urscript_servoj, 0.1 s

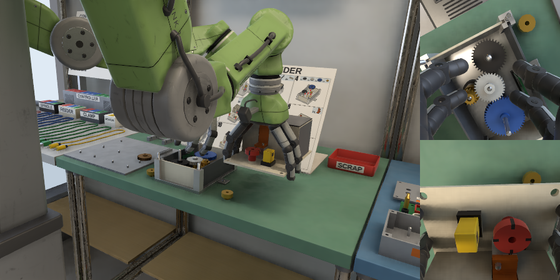R joints -1 -43 56 97 130 134 42, 359 -193 91, 8 0 -100, 1 100 0, 124, tips 18 -71 147, 18 69 147, -18 69 147, -18 -70 147. L joints -32 -14 68 45 116 154 30, 380 1 87, -24 13 -96, 47 88 0, 44, tips 18 30 147, 18 -30 146, -18 -33 147, -18 30 147. Torso joints 823. Base. Camera -265 -447 335, 82 50 -29, 53 -85 3
servoj([-0.0229, -0.7529, 0.9856, 1.6916, 2.2689, 2.3428, 0.7311]) # right
rq_move(5) # right
set_thumb([0.018, -0.071, 0.147]) # right
set_index([0.018, 0.069, 0.147]) # right
set_middle([-0.018, 0.069, 0.147]) # right
set_ring([-0.018, -0.070, 0.147]) # right
servoj([-0.5660, -0.2379, 1.1879, 0.7786, 2.0324, 2.6805, 0.5167]) # left
rq_move(167) # left
set_thumb([0.018, 0.030, 0.147]) # left
set_index([0.018, -0.030, 0.146]) # left
set_middle([-0.018, -0.033, 0.147]) # left
set_ring([-0.018, 0.030, 0.147]) # left
set_torso([0.823])
set_base([0.000, 0.000, 0.0000])

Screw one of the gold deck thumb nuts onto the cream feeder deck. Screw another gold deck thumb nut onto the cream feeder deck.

servoj([-0.1221, -0.7741, 1.0497, 1.7062, 2.1934, 2.4356, 0.7594]) # right
rq_move(35) # right
set_thumb([0.018, -0.042, 0.152]) # right
set_index([0.017, 0.027, 0.150]) # right
set_middle([-0.018, 0.019, 0.149]) # right
set_ring([-0.018, -0.012, 0.147]) # right
servoj([-0.5422, -0.3970, 1.3832, 0.7890, 1.9973, 2.7033, 0.3347]) # left
rq_move(165) # left
set_index([0.018, -0.030, 0.147]) # left
set_middle([-0.018, -0.031, 0.147]) # left
set_ring([-0.018, 0.031, 0.147]) # left
set_base([0.000, 0.000, 0.0003])
